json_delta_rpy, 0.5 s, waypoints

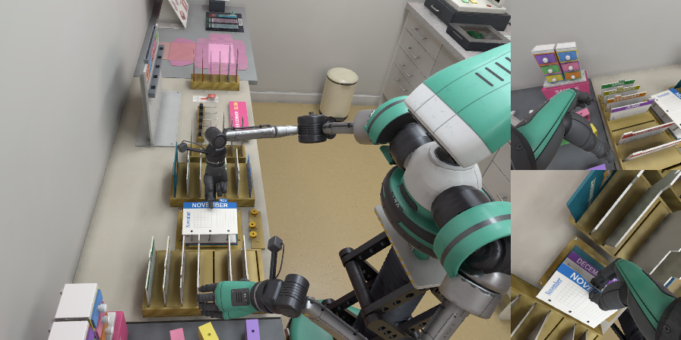R 552 -271 57, 4 77 -63, -5 -63 -77, 0, tips 14 39 124, 23 52 125, 6 53 126, -10 43 56, -22 42 51. L 547 114 171, 0 -56 -83, -100 0 -1, 96, tips 15 12 123, 21 -106 124, 4 -106 125, -13 -107 122, -28 -104 102. Base. Camera 640 632 1001, -18 -73 -65, -98 16 9

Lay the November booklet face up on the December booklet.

{"right": {"position": {"x": 0.2, "y": -2.3, "z": -6.9}, "rotation": {"roll": -0.1, "pitch": -0.1, "yaw": -0.1}, "thumb": {"thumb_x": 3.4, "thumb_y": 17.2, "thumb_z": -7.1}, "index": {"index_x": -1.3, "index_y": -8.2, "index_z": -2.9}, "middle": {"middle_x": -0.4, "middle_y": -8.4, "middle_z": -4.2}, "ring": {"ring_x": -0.2, "ring_y": -0.5, "ring_z": -0.5}, "little": {"little_x": 0.4, "little_y": 0.0, "little_z": 0.0}}, "left": {"position": {"x": 0.0, "y": 0.2, "z": 0.0}}, "base": {"forward": -0.1, "left": 0.1, "turn_left": 0.0}}
